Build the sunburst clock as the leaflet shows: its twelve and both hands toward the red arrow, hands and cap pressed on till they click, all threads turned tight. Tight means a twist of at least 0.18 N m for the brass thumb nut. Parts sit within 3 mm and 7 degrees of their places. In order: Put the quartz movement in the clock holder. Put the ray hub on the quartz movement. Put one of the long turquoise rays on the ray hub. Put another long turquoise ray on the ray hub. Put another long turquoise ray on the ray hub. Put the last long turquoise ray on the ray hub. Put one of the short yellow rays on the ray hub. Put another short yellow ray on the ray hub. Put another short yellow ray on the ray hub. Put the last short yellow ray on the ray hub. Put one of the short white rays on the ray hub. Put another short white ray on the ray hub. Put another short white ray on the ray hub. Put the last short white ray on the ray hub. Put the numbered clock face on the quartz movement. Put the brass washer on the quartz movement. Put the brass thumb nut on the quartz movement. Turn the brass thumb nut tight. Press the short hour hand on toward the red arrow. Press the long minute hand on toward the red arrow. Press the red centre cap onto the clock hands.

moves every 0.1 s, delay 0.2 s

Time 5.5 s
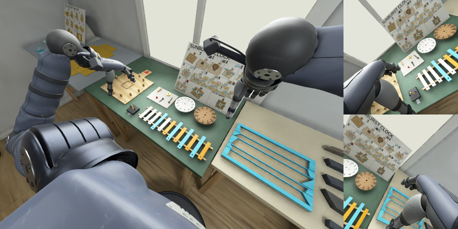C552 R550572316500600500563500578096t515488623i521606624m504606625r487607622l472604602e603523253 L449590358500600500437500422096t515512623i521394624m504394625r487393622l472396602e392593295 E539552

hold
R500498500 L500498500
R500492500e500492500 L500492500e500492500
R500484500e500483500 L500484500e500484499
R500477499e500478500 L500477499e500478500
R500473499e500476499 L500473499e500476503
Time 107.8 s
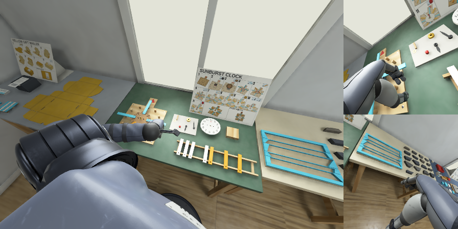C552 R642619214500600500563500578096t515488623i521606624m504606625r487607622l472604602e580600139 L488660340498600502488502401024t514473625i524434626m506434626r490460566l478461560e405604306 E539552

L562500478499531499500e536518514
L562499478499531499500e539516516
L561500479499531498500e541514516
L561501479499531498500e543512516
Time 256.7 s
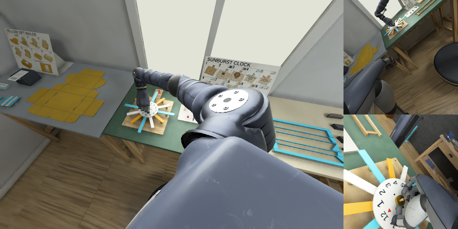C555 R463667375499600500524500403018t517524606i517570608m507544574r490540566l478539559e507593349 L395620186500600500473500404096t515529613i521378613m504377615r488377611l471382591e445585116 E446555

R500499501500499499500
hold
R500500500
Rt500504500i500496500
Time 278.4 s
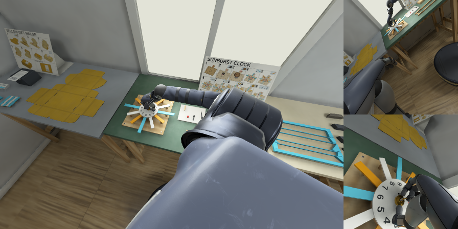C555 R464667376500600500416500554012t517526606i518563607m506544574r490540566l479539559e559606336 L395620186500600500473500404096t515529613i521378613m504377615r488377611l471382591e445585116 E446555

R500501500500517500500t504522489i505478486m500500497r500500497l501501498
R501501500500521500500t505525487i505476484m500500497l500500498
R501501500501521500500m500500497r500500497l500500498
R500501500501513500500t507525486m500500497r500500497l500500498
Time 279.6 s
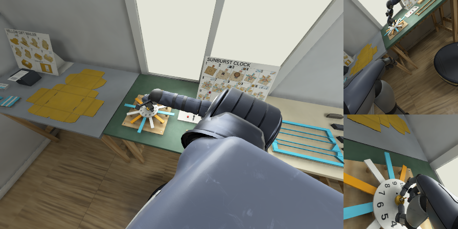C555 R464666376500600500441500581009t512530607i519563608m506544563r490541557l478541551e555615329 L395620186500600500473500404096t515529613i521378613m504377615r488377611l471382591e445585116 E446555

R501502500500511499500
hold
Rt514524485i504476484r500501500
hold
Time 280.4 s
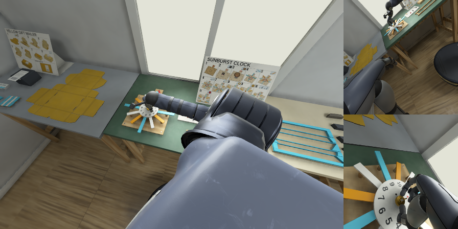C555 R464666375500600500459500591008t509531607i519563609m506545563r490543556l478542551e551619326 L395620186500600500473500404096t515529613i521378613m504377615r488377611l471382591e445585116 E446555

R502502500500517500500
R502502500500512500500
Rt517524483
hold
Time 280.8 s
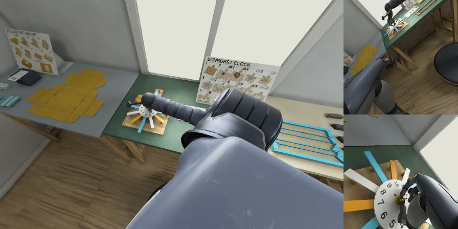C555 R464666375499600500479500598008t508531607i519563609m506545563r490543556l478542551e546623322 L395620186500600500473500404096t515529613i521378613m504377615r488377611l471382591e445585116 E446555

hold
Rt510513493i501487493
Rt499500500i500499500
Rt500498500i500501500
Rt498497500i500503500
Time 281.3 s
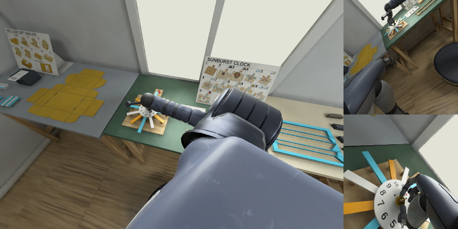C555 R464666375500600500480500598008t508531607i519563609m506545563r490543556l478542551e545623322 L395620186500600500473500404096t515529613i521378613m504377615r488377611l471382591e445585116 E446555

Rt499495500i500504500
Rt502494501i499507500m500499503r500499502l500499501
Rt506496500i499505499m500499507r500500504l501498505
Rt507498499i499502499m500498507r500499504l500499504
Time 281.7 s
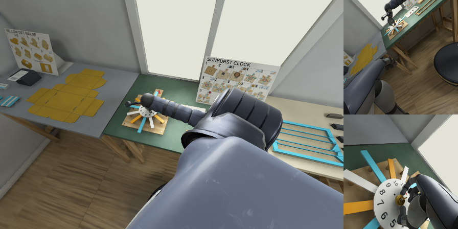C555 R465667375500600500482500598012t507528607i519566609m506545563r490543556l478542551e545623321 L395620186500600500473500404096t515529613i521378613m504377615r488377611l471382591e445585116 E446555

Rt506500499i499500499m500499507r500497504l501498504
Rm500500505r500498504l500499504
R500500500t502500500r500499505l501499504
Rt502500500m500501502l500501503
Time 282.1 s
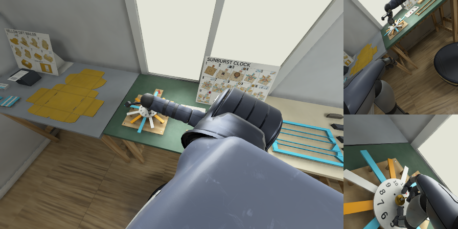C555 R465667375500600500482500598018t514524606i517570608m506543570r490541561l478540555e545623321 L395620186500600500473500404096t515529613i521378613m504377615r488377611l471382591e445585116 E446555

Rl501500502
Rm500500501r500500501
hold
R500494500t500502499i500498499
R500483500t500509497i501491497m500500498r500500498l500501498
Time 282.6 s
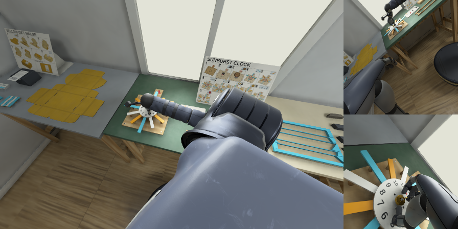C555 R465667375500600500482500598018t517524606i517570608m506544574r490540566l479539560e545623321 L395620186500600500473500404096t515529613i521378613m504377615r488377611l471382591e445585116 E446555

R507477499500507500500t500502499i500498499m500500499r501500500l500501500
R520480498500518500500t501510497i501491497m500500498r500500498l500500498
R534488496499530500500t500498502i499502502m500500501r500500501l500500501e501506489
R546495494499540500500t500501500i500496500m500500501r499500500l500499500e500509483
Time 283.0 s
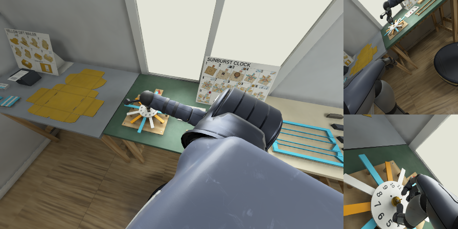C555 R466661375500600501486499599010t517529605i518565606m506543573r490540565l479539559e545623322 L395620186500600500473500404096t515529613i521378613m504377615r488377611l471382591e445585116 E446555

R552500493500546499500t500495502i499504502m500500502r500500502l500500501e497511479
R554503493500548499500r500500501e495511479
R551504493499546499500
R546504495500542499500e481514472
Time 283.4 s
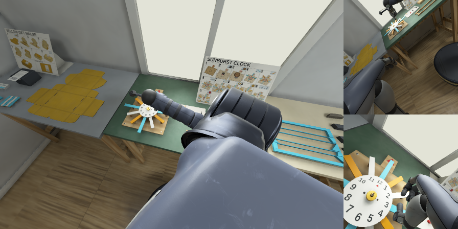C555 R483658373499600500538500592008t517530605i518563607m506543574r490540565l479539559e545627315 L395620186500600500473500404096t515529613i521378613m504377615r488377611l471382591e445585116 E446555

R542504496500539499500e459518457
R546506494500541499500e442516453
R551508491499545499500e439507465
R554511491499548499500e446499483
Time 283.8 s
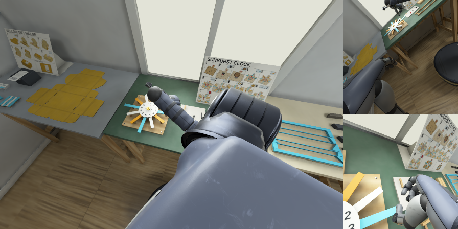C555 R503659371499600501585501553012t517527606i517566607m506543574r490540566l478539559e536633302 L395620186500600500473500404096t515529613i521378613m504377615r488377611l471382591e445585116 E446555

R554513492499548498500e455493500
R550518493499545498500e469492511
R543521494499539499500e479492516
R528522495500526499500e488494512
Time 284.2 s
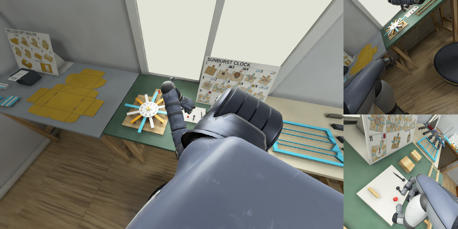C555 R525662368499600500599501488012t517527606i517566607m506543574r490540566l478539559e515633294 L395620186500600500473500404096t515529613i521378613m504377615r488377611l471382591e445585116 E446555

R512521497500512499500e495497505
R503514499
hold
hold
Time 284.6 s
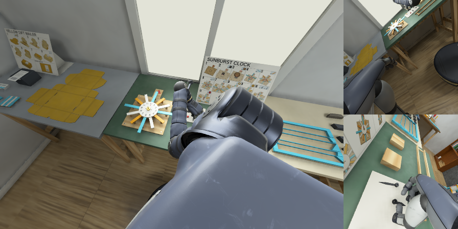C555 R537671366499600500587501450012t517527606i517566607m506543574r490540566l478539559e509631298 L395620186500600500473500404096t515529613i521378613m504377615r488377611l471382591e445585116 E446555

hold
R501504500
R501508501500499500500
R500509501
R500507501500499500500
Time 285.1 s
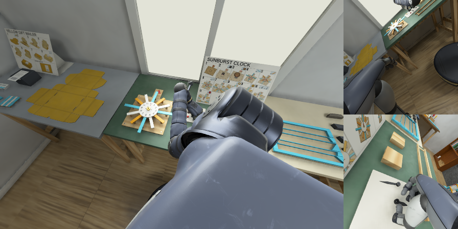C555 R538673366500600500587500450012t517527606i517566607m506543574r490540566l478539559e509631298 L395620186500600500473500404096t515529613i521378613m504377615r488377611l471382591e445585116 E446555

R500505501
R500502500
hold
hold
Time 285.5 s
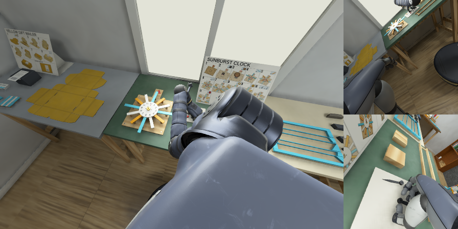C555 R538677366500600500587500451012t517527606i517566607m506543574r490540566l478539559e509631298 L395620186500600500473500404096t515529613i521378613m504377615r488377611l471382591e445585116 E446555

Rt500504500i500496500
Rt500505500
Ri500496500
Ri500495500
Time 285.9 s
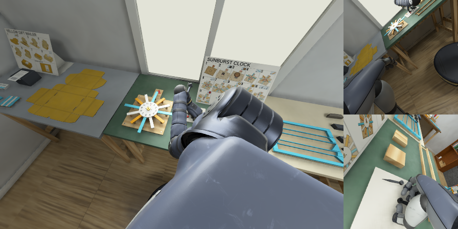C555 R538676366500600500587500451010t517529606i518565607m506543574r490540566l478539559e509631298 L395620186500600500473500404096t515529613i521378613m504377615r488377611l471382591e445585116 E446555

hold
Rt500501500i500495500
Rt500502500i500495500
Rt500503500i500495500
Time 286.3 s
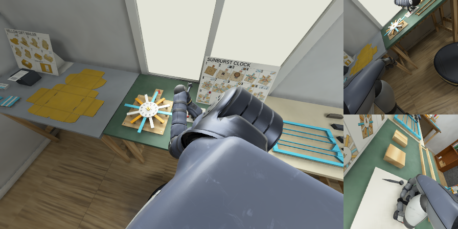C555 R538676366500600500587500451004t517533606i518560608m506543574r490540566l478539559e509631298 L395620186500600500473500404096t515529613i521378613m504377615r488377611l471382591e445585116 E446555

Rt500499500i500499500
Rt501504498i501496497m500500498r500500499l500500499
Rt501509495i502491494m500500497r500500497l501500497
Rt502513493i503488492m500500497
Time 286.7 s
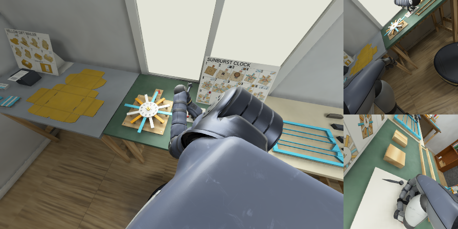C555 R538676366500600500587500451002t517533607i518557608m506543574r490540566l478539559e509631298 L395620186500600500473500404096t515529613i521378613m504377615r488377611l471382591e445585116 E446555

Rm500500497r500500497
Rt502514493i503487493m500500497r500500497l501501498
Rm500500497l501501498
Rm500500497r500500497l500500498
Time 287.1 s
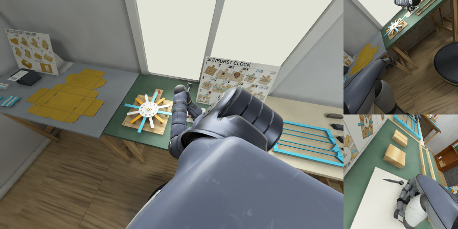C555 R538676366500600500587500451001t518534606i518557607m506544571r490540563l479539556e509631298 L395620186500600500473500404096t515529613i521378613m504377615r488377611l471382591e445585116 E446555

Ri503487492m500500497r500500497l500500498
hold
Rm500500497r500501497l500501498
hold
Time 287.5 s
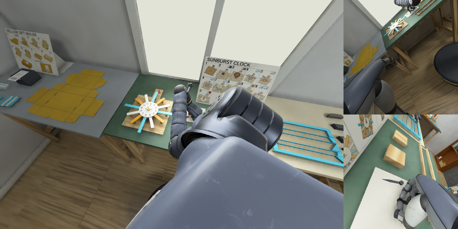C555 R538676366500600500587500451001t518534606i518556608m507544566r490540559l479540553e509631298 L395620186500600500473500404096t515529613i521378613m504377615r488377611l471382591e445585116 E446555

hold
Rm500501498r499501499l500501499
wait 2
R500497500t501514492r500502499
R500494500
R500492500
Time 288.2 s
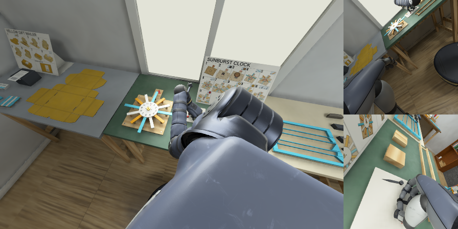C555 R538676366500600500587500451001t518534606i518556608m507545563r490541557l478541551e509631298 L395620186500600500473500404096t515529613i521378613m504377615r488377611l471382591e445585116 E446555

R500492500
R500495500
hold
hold
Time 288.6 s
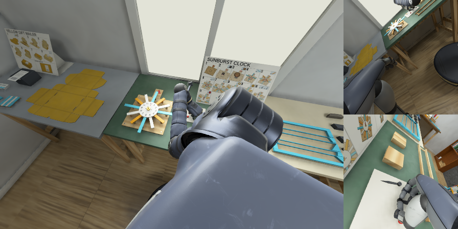C555 R538673366500600500587500451001t518534606i518557608m507545563r490543556l478542551e509631298 L395620186500600500473500404096t515529613i521378613m504377615r488377611l471382591e445585116 E446555

R497492501500492500500e508504494
R492483501500482500500e515506488
R486481502500469500500e525509480
R481484502500459500500e531509475
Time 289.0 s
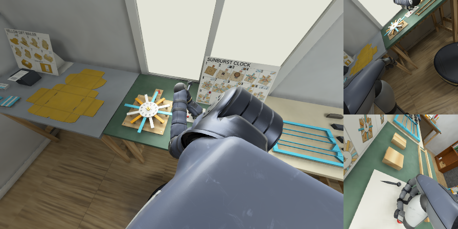C555 R537672366500600500589500455001t518534606i518557608m507545563r490543556l478542551e510631297 L395620186500600500473500404096t515529613i521378613m504377615r488377611l471382591e445585116 E446555

R478488502500454500500e533508474
R477489503500452500500e538506478
R477491504500451500500e541503481
R476492504500451501500e542500485
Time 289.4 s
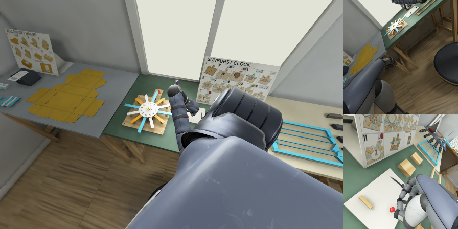C555 R530665367500600500600500508001t518534606i518557608m507545563r490543556l478542551e522635288 L395620186500600500473500404096t515529613i521378613m504377615r488377611l471382591e445585116 E446555

R475493504501452501500e557495498
R474493504501452501500e570488513
R473494504500451501500e563484518
R472495505499451501500e548483518
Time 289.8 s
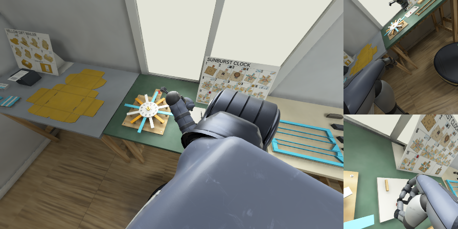C555 R519661369501600500570499572001t518534606i518557608m507545563r490543556l478542551e542635283 L395620186500600500473500404096t515529613i521378613m504377615r488377611l471382591e445585116 E446555

R469495505500451501500e539482522
R465494506500451501500e535479530
R460493506500451501500e527477540
R455493508500452501500e517476548
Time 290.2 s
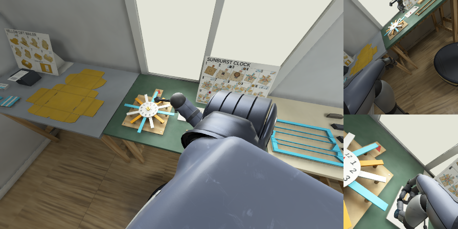C555 R507659370501600500505500600001t518534606i518557608m507545563r490543556l478542551e563628292 L395620186500600500473500404096t515529613i521378613m504377615r488377611l471382591e445585116 E446555

R447494510500456502500
R440495511500461502500
R440495511500470501500
R445496510500479501500
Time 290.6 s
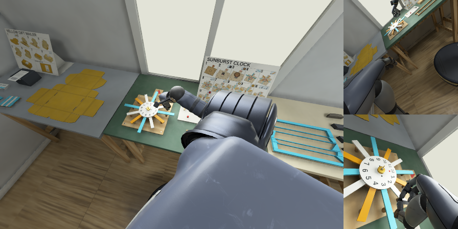C555 R487657372501600500439501580001t518534606i518557608m507545563r490543556l478542551e569619311 L395620186500600500473500404096t515529613i521378613m504377615r488377611l471382591e445585116 E446555

R461501507500488502500
R479505505500494502500
R492504504
hold
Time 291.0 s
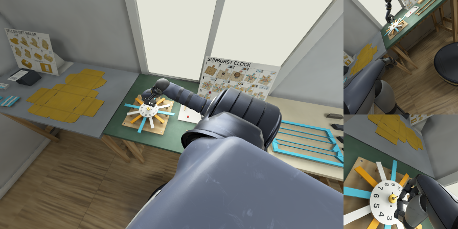C555 R466657375501600500416501554001t518534606i518557608m507545563r490543556l478542551e557616326 L395620186500600500473500404096t515529613i521378613m504377615r488377611l471382591e445585116 E446555

hold
hold
R500500500
R500500500
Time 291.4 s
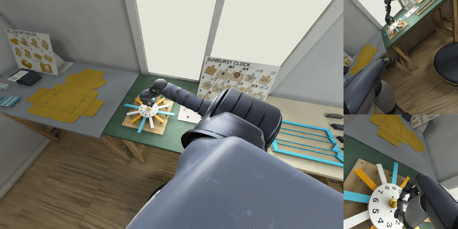C555 R464658376500600500415500553001t518534606i518557608m507545563r490543556l478542551e555617327 L395620186500600500473500404096t515529613i521378613m504377615r488377611l471382591e445585116 E446555

R500501500
R501503500500499500500
R501504499
R501504500
hold
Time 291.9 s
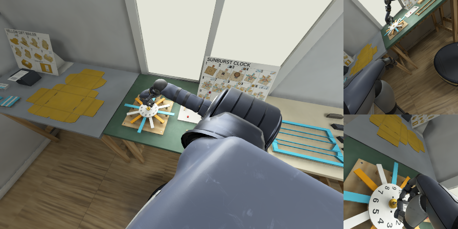C555 R464659376500600500415500553001t518534606i518557608m507545563r490543556l478542551e555617327 L395620186500600500473500404096t515529613i521378613m504377615r488377611l471382591e445585116 E446555

R500501500
hold
hold
hold
R500504500
